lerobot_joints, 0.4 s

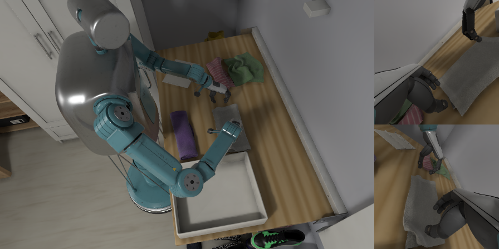R joints 45 40 -64 92 63 -48 -10, 466 -138 864, -5 1 -100, 60 80 -2, 44, tips 15 18 124, 21 76 125, 4 76 125. L joints 21 16 -42 100 4 -68 37, 465 77 855, 3 -5 -100, -98 18 -4, 40, tips 15 -20 124, 21 -75 125, 4 -74 125. Torso joints 389. Base. Camera 252 -715 1915, 2 55 -84, 98 -19 -11
{"right_j1.pos": 45.4, "right_j2.pos": 40.0, "right_j3.pos": -64.1, "right_j4.pos": 92.1, "right_j5.pos": 63.1, "right_j6.pos": -47.8, "right_j7.pos": -10.1, "right_grip.pos": 45, "right_thumb_x.pos": 14.7, "right_thumb_y.pos": 17.7, "right_thumb_z.pos": 124.1, "right_index_x.pos": 21.1, "right_index_y.pos": 76.2, "right_index_z.pos": 125.3, "right_middle_x.pos": 4.3, "right_middle_y.pos": 76.4, "right_middle_z.pos": 125.3, "left_j1.pos": 21.5, "left_j2.pos": 16.4, "left_j3.pos": -42.4, "left_j4.pos": 100.5, "left_j5.pos": 3.7, "left_j6.pos": -68.3, "left_j7.pos": 36.9, "left_grip.pos": 41, "left_thumb_x.pos": 14.7, "left_thumb_y.pos": -19.7, "left_thumb_z.pos": 124.4, "left_index_x.pos": 20.9, "left_index_y.pos": -74.6, "left_index_z.pos": 125.3, "left_middle_x.pos": 4.2, "left_middle_y.pos": -74.1, "left_middle_z.pos": 125.1, "t1.pos": 388.9, "forward.pos": 0.0, "left.pos": 0.0, "turn_left.pos": 0.0}

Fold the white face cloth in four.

{"right_j1.pos": 45.7, "right_j2.pos": 39.6, "right_j3.pos": -63.9, "right_j4.pos": 91.9, "right_j5.pos": 64.8, "right_j6.pos": -47.1, "right_j7.pos": -12.7, "right_grip.pos": 53, "right_thumb_x.pos": 14.8, "right_thumb_y.pos": 13.9, "right_thumb_z.pos": 124.1, "right_index_x.pos": 21.0, "right_index_y.pos": 79.7, "right_index_z.pos": 125.3, "right_middle_x.pos": 4.3, "right_middle_y.pos": 79.8, "right_middle_z.pos": 125.3, "left_j1.pos": 21.5, "left_j2.pos": 16.4, "left_j3.pos": -42.4, "left_j4.pos": 100.5, "left_j5.pos": 3.7, "left_j6.pos": -68.3, "left_j7.pos": 36.9, "left_grip.pos": 41, "left_thumb_x.pos": 14.9, "left_thumb_y.pos": -19.7, "left_thumb_z.pos": 124.4, "left_index_x.pos": 20.8, "left_index_y.pos": -74.6, "left_index_z.pos": 125.2, "left_middle_x.pos": 4.2, "left_middle_y.pos": -74.2, "left_middle_z.pos": 125.1, "t1.pos": 388.9, "forward.pos": -0.1, "left.pos": 0.0, "turn_left.pos": 0.0}
